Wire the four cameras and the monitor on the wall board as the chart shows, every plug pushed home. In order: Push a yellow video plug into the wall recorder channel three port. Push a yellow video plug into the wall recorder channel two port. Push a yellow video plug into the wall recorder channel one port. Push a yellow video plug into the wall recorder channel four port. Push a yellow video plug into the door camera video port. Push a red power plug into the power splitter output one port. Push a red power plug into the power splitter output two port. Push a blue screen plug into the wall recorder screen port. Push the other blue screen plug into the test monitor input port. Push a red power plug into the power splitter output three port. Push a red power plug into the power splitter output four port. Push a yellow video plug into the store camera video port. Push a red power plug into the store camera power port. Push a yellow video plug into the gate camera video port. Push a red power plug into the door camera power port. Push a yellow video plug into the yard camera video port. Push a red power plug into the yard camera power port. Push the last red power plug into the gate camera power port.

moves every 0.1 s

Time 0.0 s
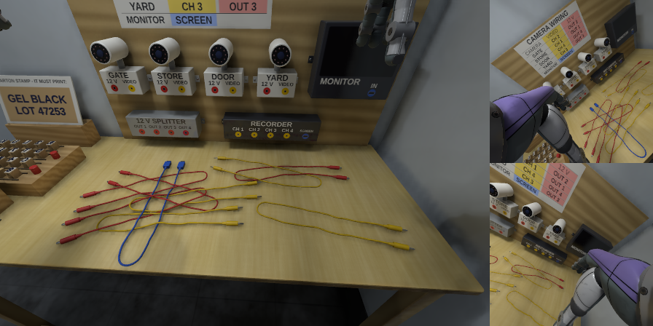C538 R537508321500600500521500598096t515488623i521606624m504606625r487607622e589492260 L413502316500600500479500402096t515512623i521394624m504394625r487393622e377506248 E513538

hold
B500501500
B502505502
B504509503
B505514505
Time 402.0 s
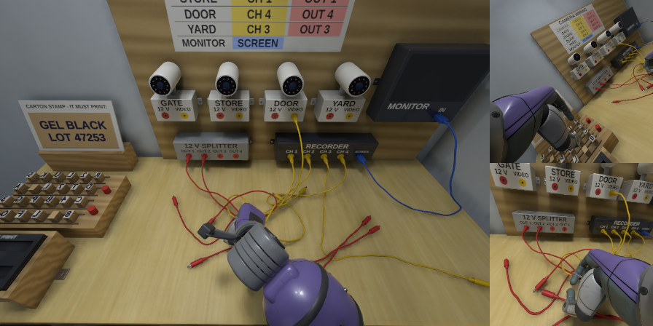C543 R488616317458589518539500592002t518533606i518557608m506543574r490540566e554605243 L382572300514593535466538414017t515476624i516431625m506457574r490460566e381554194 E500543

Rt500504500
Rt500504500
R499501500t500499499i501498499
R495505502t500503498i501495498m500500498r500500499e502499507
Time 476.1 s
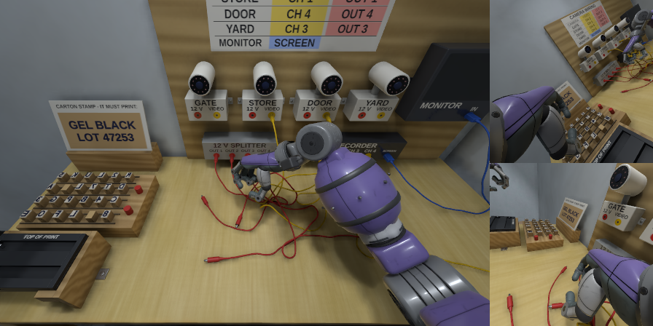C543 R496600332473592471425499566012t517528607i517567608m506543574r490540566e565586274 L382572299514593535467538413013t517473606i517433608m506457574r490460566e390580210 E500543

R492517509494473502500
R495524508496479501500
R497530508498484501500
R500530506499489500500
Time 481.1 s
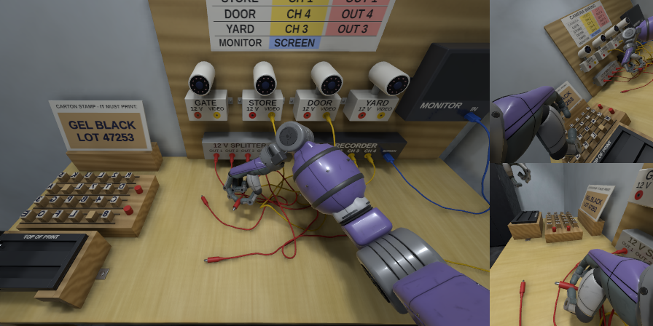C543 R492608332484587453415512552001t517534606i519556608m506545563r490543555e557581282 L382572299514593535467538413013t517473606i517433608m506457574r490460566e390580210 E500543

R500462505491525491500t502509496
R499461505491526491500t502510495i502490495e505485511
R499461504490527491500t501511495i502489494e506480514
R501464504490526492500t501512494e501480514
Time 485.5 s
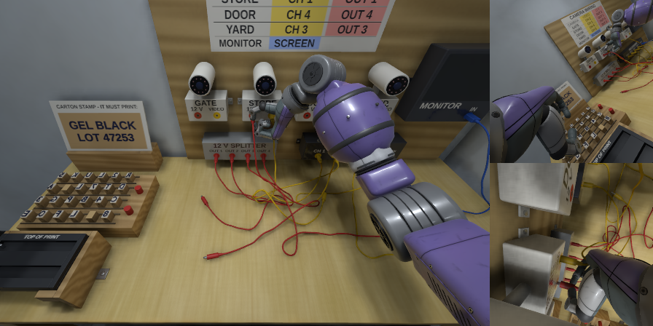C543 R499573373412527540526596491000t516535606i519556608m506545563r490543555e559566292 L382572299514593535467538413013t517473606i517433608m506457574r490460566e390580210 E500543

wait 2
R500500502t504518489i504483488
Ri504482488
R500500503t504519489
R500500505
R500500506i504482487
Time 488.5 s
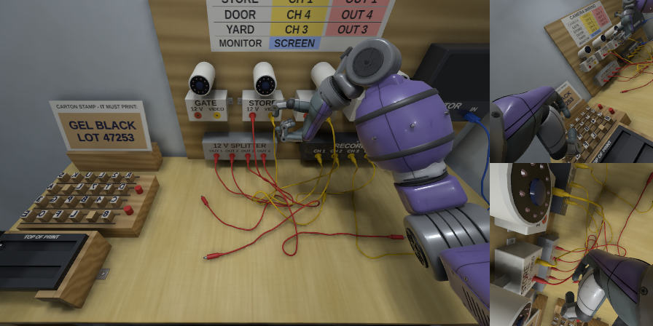C543 R514564354408528529528596497013t517527607i517567608m506543574r490540566e574569285 L382572299514593535467538413013t517473606i517433608m506457574r490460566e391580210 E500543

R537503464506470496500e550484481
R536505466506470496500e547480480
R536505468507470495500e540479480
R534505470508470494500e532481482
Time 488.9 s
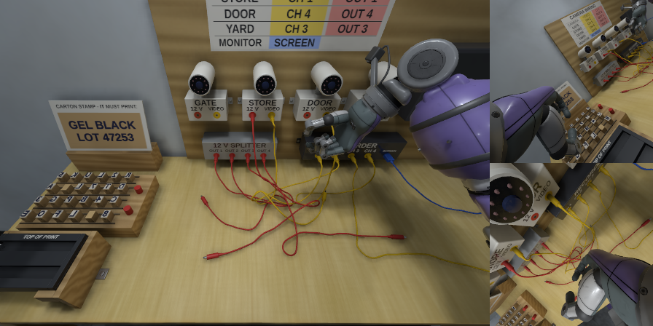C543 R530565338406533491531593520012t517528607i517567608m506543574r490540566e593562277 L382572299514593535467538413013t517473606i517433608m506457574r490460566e390580210 E500543

R531505474511472493500e520490486
R528506478514474492500e514497486
R526505482516476490500e514497486
R523505487518479490500
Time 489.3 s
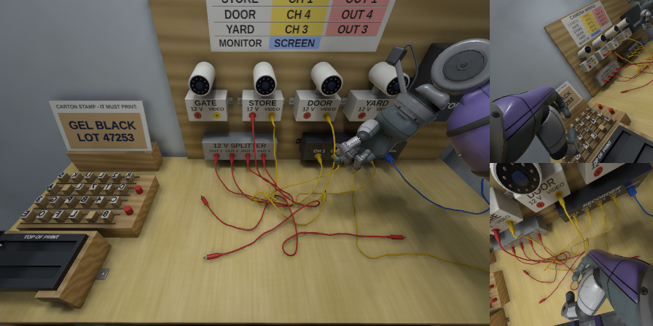C543 R542568328418546466529584546012t517528607i517567608m506543574r490540566e602559270 L382572299514593535467538413013t517473606i517433608m506457574r490460566e390580210 E500543

R519505492521481490500
R517505494523482490500
R515506496523484490500
R515506497524485490500
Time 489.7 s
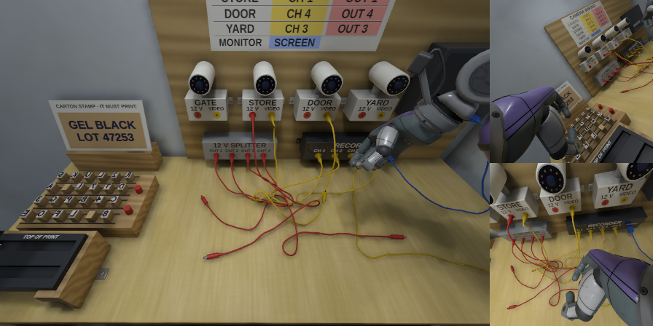C543 R552571324439572466521556580012t517528607i517567608m506543574r490540566e608557262 L382571299514593535467538413013t517473606i517433608m506457574r490460566e390580210 E500543

R515506496525484490500
R514506496524484491500
R515506496524484491500
R515507496523485491500
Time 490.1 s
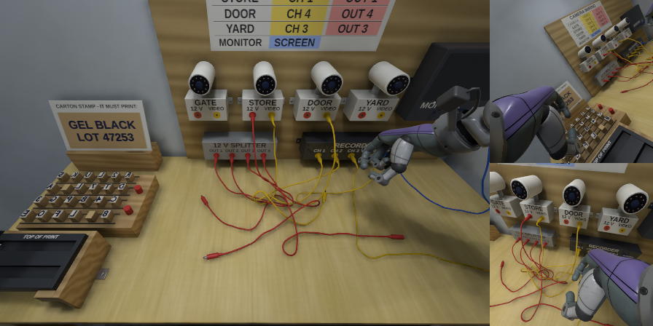C543 R559574324457589484505520598012t517528607i517567608m506543574r490540566e616554248 L382571299514593535467538413013t517473606i517433608m506457574r490460566e390580210 E500543

R514506496521487492500
R512505496518489493500
R510505497516490494500
R508505498515490494500e505489477
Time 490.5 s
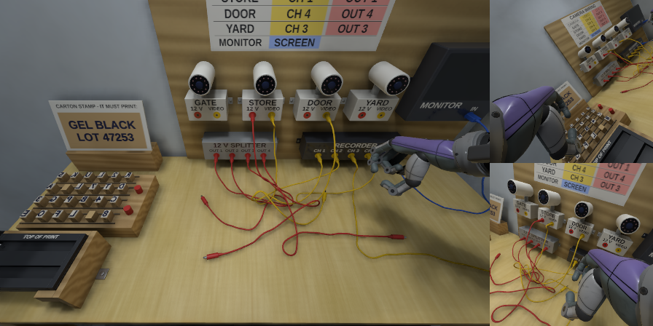C543 R564577323468595502489495599012t517528607i517567608m506543574r490540566e622544233 L382571299514593535467538413013t517473606i517433608m506457574r490460566e390580210 E500543

R507505498514491495500e498518479
R509506497513491495500e494532479
R511506496515490494500
R512507496519488493500
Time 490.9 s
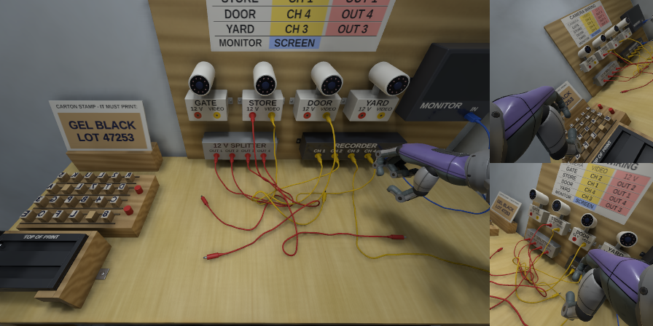C543 R568579323474595518474475593012t517528607i517567608m506543574r490540566e620554224 L382572299514593535467538413013t517473606i517433608m506457574r490460566e390580210 E500543

R513507496518489493500
R511506497514492494500
R506504499508495496500
R502502500503497498500
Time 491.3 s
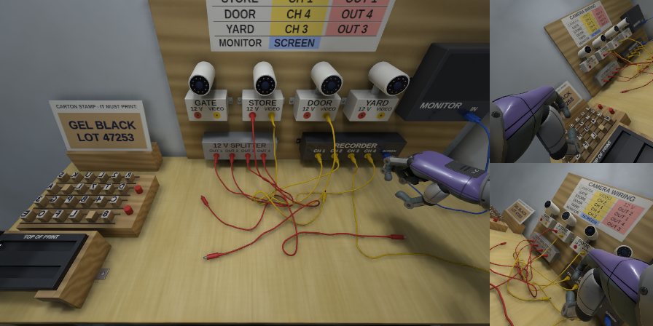C543 R573582322479590538458457579012t517528607i517567608m506543574r490540566e616563216 L382572299514593535467538413013t517473606i517433608m506457574r490460566e390580210 E500543

hold
hold
hold
B500497500
B500492500
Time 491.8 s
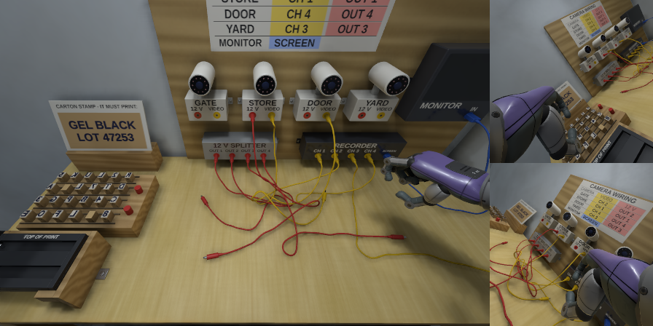C543 R574581322479590538456457579012t517528607i517567608m506543574r490540566e616563216 L382572299514593535467538413013t517473606i517433608m506457574r490460566e391580210 E500543

B500487500
B500481500
B499476500
B499473499
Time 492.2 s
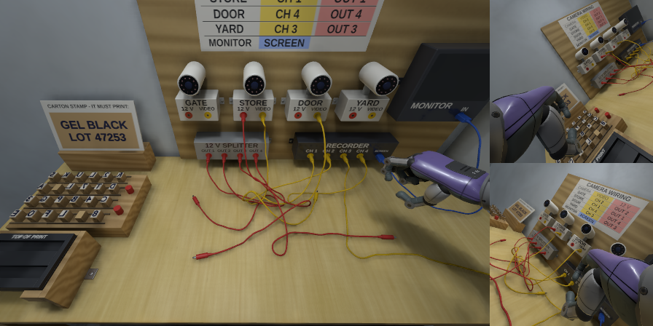C543 R574582322479590538456457579012t517528607i517567608m506543574r490540566e616563216 L382572299514593535467538413013t517473606i517433608m506457574r490460566e391580209 E500543

B499470499
B500467499
B500465500
B499463500
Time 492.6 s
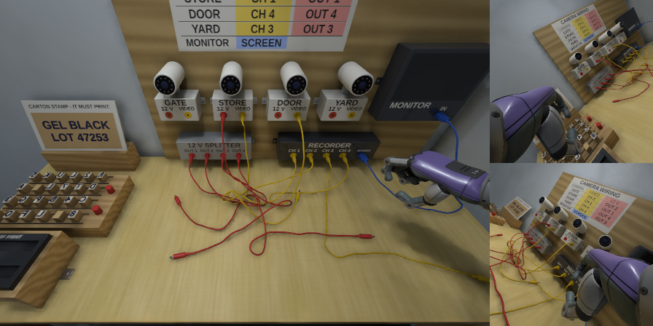C543 R574581322479590538456457579012t517528607i517567608m506543574r490540566e616563216 L382572299514593535467538413013t517473606i517433608m506457574r490460566e391580210 E500543

B499464500
B499466499
B500467499
B500470500
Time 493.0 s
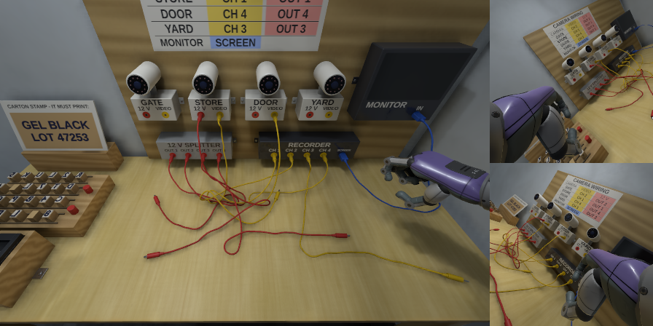C543 R573581322479590538456456579012t517528607i517567608m506543574r490540566e616563216 L382572299514593535467538413013t517473606i517433608m506457574r490460566e391580210 E500543

B499473500
B499477500
B500482500
B500486500
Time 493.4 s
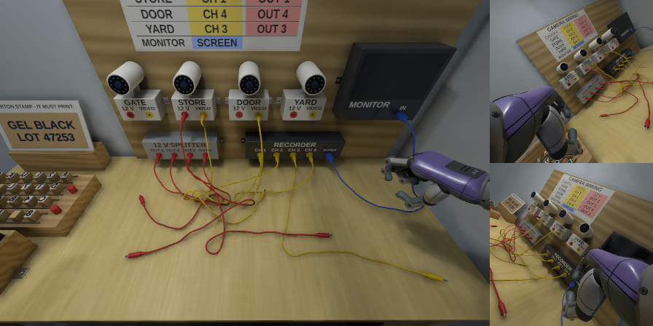C543 R573581322479590538456456579012t517528607i517567608m506543574r490540566e616563216 L382572299514593535467538413013t517473606i517433608m506457574r490460566e390580210 E500543

B500492499
hold
hold
hold
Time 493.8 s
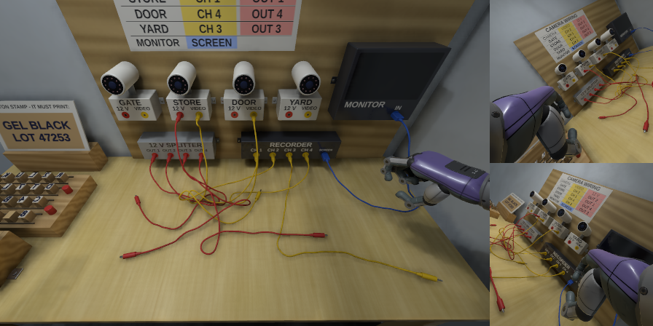C543 R573581322479590538456456579012t517528607i517567608m506543574r490540566e616563216 L382572299514593535467538413013t517473606i517433608m506457574r490460566e391580210 E500543

hold
hold
L510503504499495497500
L521507510498490494500
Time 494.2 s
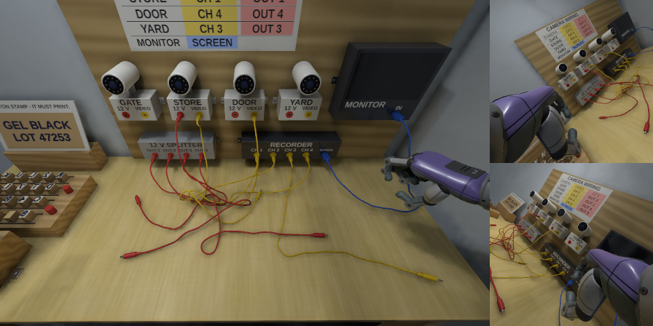C543 R573582322479590538456456579012t517528607i517567608m506543574r490540566e616563216 L382572299514593535468538413013t517473606i517433608m506457574r490460566e391580209 E500543

L534510516496484490500
L545512520495480487500
L551514522495477485500e516518507
L553515523496476485500e519521516
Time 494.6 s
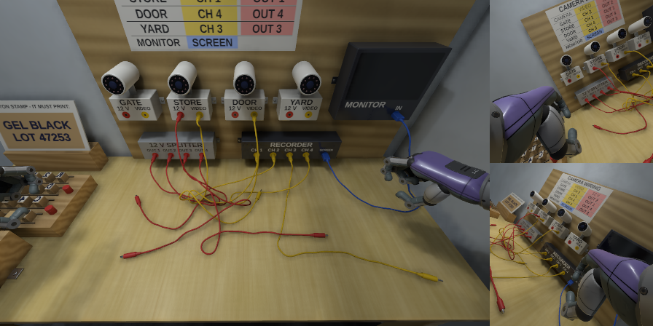C543 R573581322479590538456457579012t517528607i517567608m506543574r490540566e616563216 L402578308522592533503533406013t517473606i517433608m506457574r490460566e396586210 E500543

L553514522496477486500e522521523
L555514522496477486500e527523531
L555514521496479488500e533524536
L556515519496480490500e541524538
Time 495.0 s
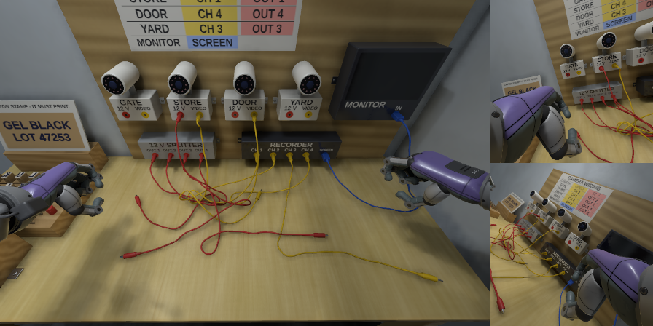C543 R573582322479590538456457579012t517528607i517567608m506543574r490540566e616563216 L426584318528589536540523411013t517473606i517433608m506457574r490460566e408596223 E500543

L555514517497482493500
L557515516497483494500
L557515515497485495500
L559514514497487497500e545506529
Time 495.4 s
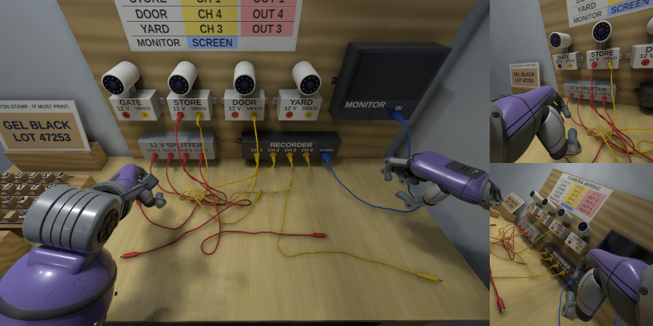C543 R573582322479590538456457579012t517528607i517567608m506543574r490540566e616563216 L451590325527588539563514424013t517473606i517433608m506457574r490460566e430604238 E500543

L559514513497488498500e527497533
L557514513497488498500e529495531
L556514513497488498500e544496524
L559514512497488498500e551494521
